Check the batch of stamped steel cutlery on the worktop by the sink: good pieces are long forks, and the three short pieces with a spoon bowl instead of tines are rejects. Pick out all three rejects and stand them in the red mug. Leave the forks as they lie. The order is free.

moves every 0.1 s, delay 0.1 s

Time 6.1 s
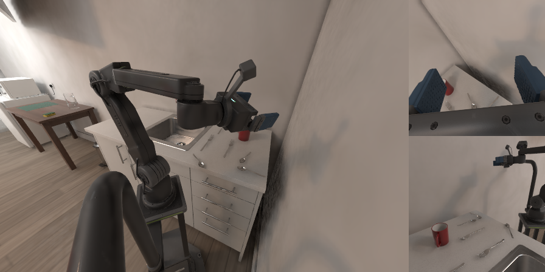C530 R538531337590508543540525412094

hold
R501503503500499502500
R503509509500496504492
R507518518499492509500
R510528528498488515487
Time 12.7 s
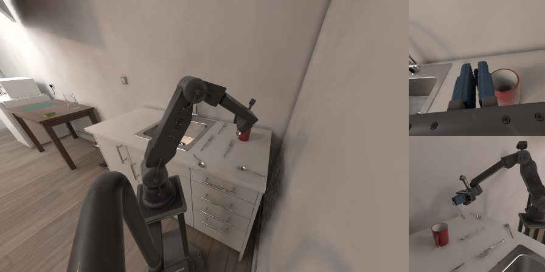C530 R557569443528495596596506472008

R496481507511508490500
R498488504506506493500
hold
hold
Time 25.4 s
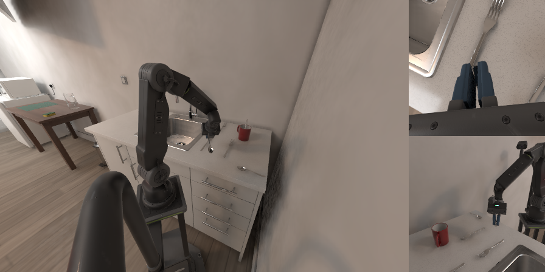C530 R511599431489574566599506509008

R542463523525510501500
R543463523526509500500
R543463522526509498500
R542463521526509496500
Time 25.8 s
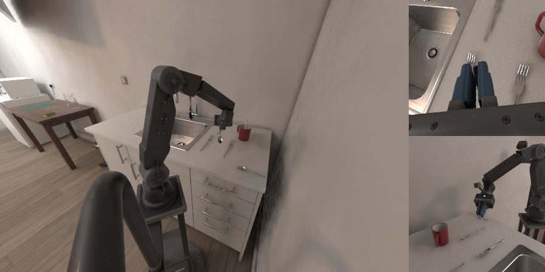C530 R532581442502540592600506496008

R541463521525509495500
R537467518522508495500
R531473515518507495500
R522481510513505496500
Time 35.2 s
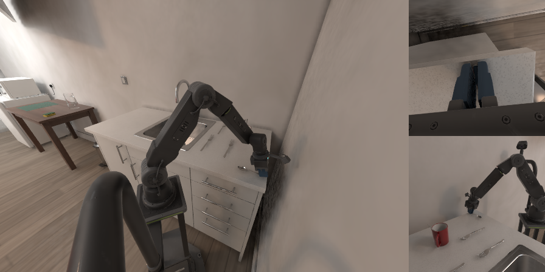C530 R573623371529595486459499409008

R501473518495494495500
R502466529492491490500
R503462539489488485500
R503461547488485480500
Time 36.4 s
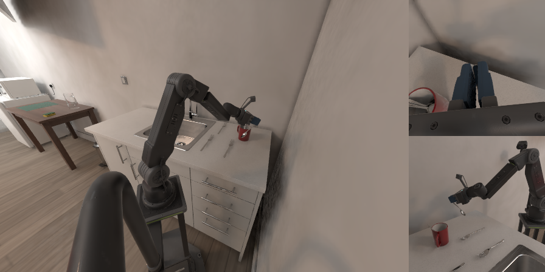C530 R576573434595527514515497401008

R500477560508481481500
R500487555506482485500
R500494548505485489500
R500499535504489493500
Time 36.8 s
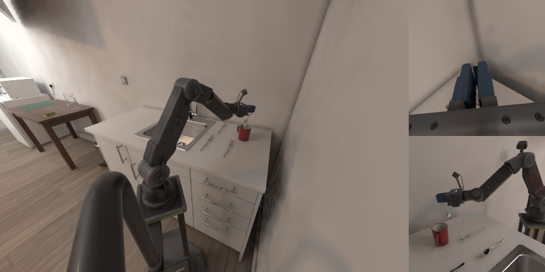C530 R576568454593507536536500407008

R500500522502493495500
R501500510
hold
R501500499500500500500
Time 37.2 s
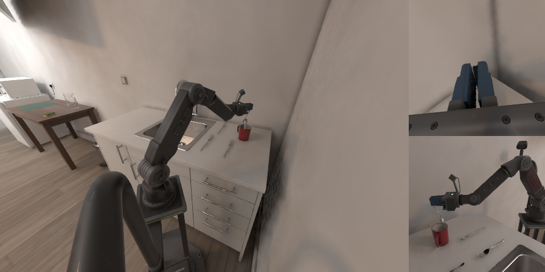C530 R575568461591502542542500409008

hold
hold
hold
hold
R500507500
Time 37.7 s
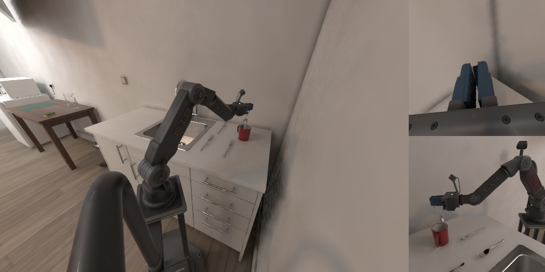C530 R576568460591502542542500409008

R500515500
R501526500
R501535500
R500540500
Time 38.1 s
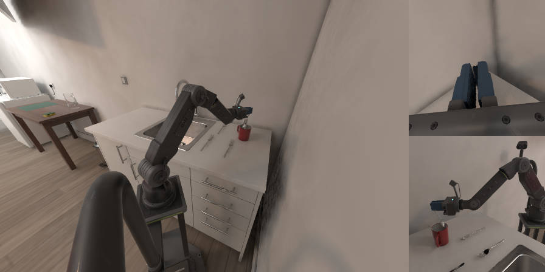C530 R576581460591502542542500409008

R500539500
R500533500
R500525500
R500516500
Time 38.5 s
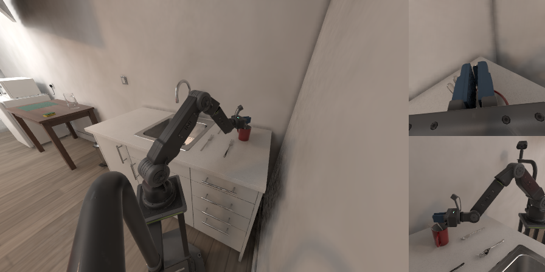C530 R576593460591502542542500409008

R500509500500500500514
R500503500
hold
hold
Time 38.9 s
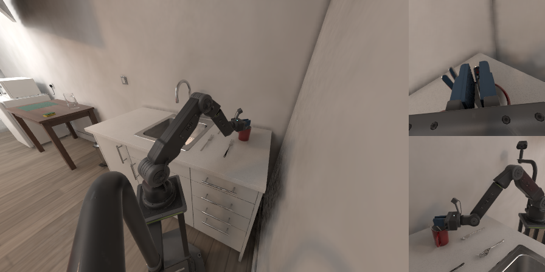C530 R576595460591502542542500409020

hold
hold
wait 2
R496498498
R491494496500500500503
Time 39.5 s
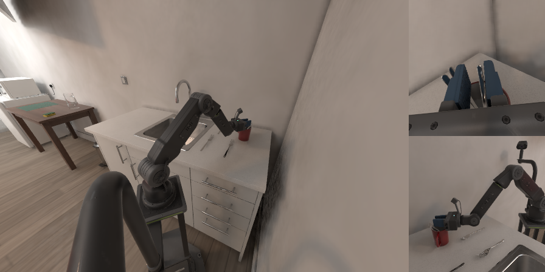C530 R575595460591502542542500409022

R483488493
R476484489500500501516
R470479486
R467477484500500500526
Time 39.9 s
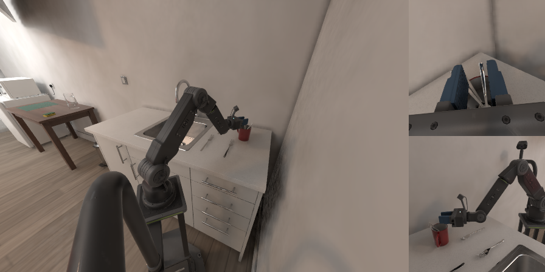C530 R565588455591503542542500409037

R468479485
R472482487500500500514
R480487491
R488492494
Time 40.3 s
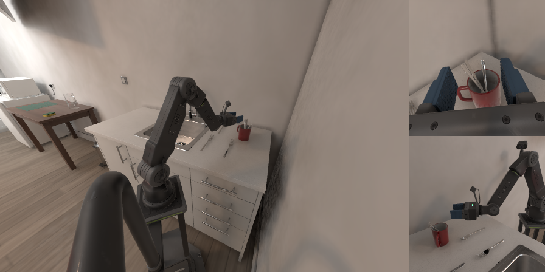C530 R553580449591502542542500409060

R495496497
hold
R500500500
hold
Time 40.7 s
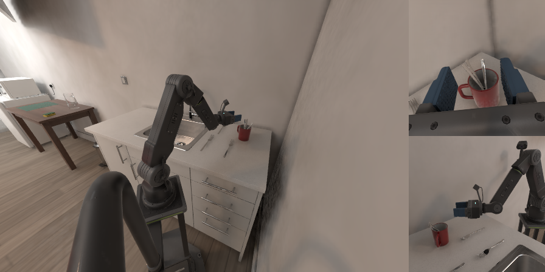C530 R552579449591502542542500409060

hold
hold
hold
hold
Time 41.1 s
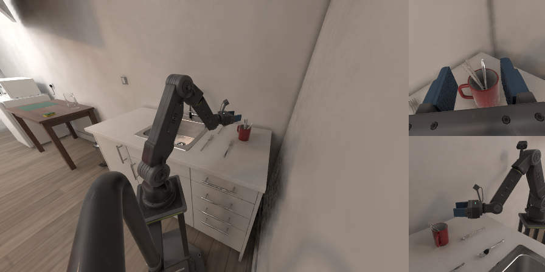C530 R552579449591502542542500409060

hold
hold
hold
hold
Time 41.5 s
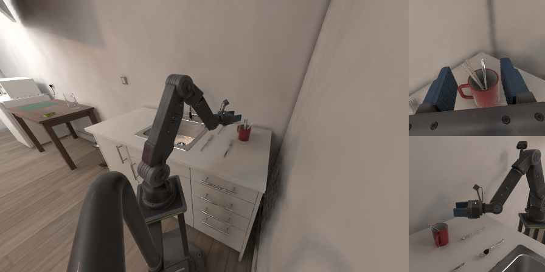C530 R552579449591502542542500409060

done
